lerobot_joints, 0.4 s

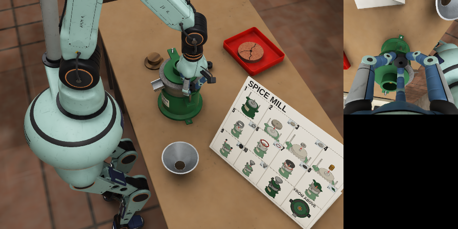R joints 17 0 133 4 39 170, 295 -94 203, 0 0 -100, -98 19 0, 25, tips 0 -20 146, 17 11 146, -18 10 146. Torso joints 269. Base. Camera -63 -894 1275, 20 54 -82, 94 -34 0
{"j1.pos": 17.4, "j2.pos": 0.0, "j3.pos": 133.3, "j4.pos": 4.4, "j5.pos": 38.7, "j6.pos": 170.4, "grip.pos": 18, "thumb_x.pos": 0.0, "thumb_y.pos": -20.0, "thumb_z.pos": 145.7, "index_x.pos": 17.4, "index_y.pos": 11.5, "index_z.pos": 146.2, "middle_x.pos": -17.9, "middle_y.pos": 9.9, "middle_z.pos": 146.0, "t1.pos": 269.3, "forward.pos": 0.0, "left.pos": 0.0, "turn_left.pos": 0.0}

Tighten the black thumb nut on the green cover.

{"j1.pos": 17.3, "j2.pos": 0.0, "j3.pos": 133.2, "j4.pos": 4.3, "j5.pos": 39.3, "j6.pos": 153.8, "grip.pos": 24, "thumb_x.pos": 0.0, "thumb_y.pos": -25.4, "thumb_z.pos": 146.0, "index_x.pos": 21.2, "index_y.pos": 13.8, "index_z.pos": 146.5, "middle_x.pos": -21.6, "middle_y.pos": 12.1, "middle_z.pos": 146.3, "t1.pos": 269.3, "forward.pos": -0.1, "left.pos": 0.1, "turn_left.pos": 0.0}
